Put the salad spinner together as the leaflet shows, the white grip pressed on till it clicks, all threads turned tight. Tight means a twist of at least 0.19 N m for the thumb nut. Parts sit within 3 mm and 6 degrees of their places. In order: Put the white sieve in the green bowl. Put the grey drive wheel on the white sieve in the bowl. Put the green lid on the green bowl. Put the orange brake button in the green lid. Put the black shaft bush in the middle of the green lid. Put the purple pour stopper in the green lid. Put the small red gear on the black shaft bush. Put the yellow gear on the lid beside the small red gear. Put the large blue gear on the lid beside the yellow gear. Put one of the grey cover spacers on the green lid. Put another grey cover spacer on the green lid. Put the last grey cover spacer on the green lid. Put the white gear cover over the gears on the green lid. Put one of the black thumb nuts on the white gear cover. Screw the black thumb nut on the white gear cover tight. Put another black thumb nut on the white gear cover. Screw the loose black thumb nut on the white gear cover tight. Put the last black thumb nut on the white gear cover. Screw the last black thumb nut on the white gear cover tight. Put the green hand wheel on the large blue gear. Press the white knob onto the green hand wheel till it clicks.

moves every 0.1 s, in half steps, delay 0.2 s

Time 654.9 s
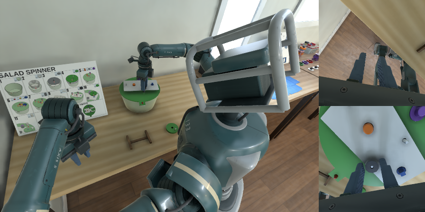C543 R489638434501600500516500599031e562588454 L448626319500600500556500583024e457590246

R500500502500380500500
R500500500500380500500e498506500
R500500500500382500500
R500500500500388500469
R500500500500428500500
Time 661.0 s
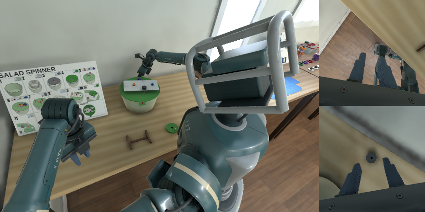C543 R475663492459590513530500595043e567605458 L448626319500600500556500583024e457590246

R486530501506492523500
R481534505503496512500
R478532503501498504500
R483524504
R490514502
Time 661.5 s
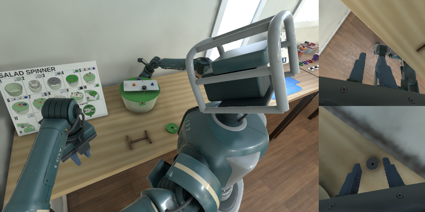C543 R472669492443581514524500597043e573610459 L448626319500600500556500583024e457590246

hold
hold
hold
R500500500500500500460
R500500500500500500460
R500500500500500500460
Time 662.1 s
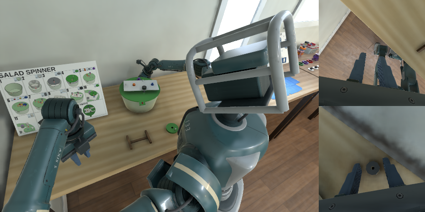C543 R470672493443581514523500597043e571612459 L448626319500600500556500583024e457590246

hold
hold
hold
R506492499
R516478498
R530458495
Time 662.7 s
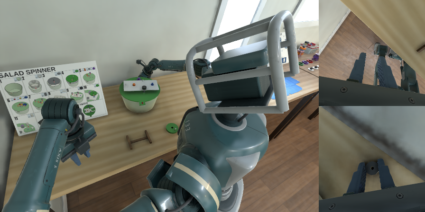C543 R470672493443581514523500597024e571612459 L448626319500600500556500583024e457590246

R541440490
R546430486
R546424485
R537424474500492500500
R522422464500478500500
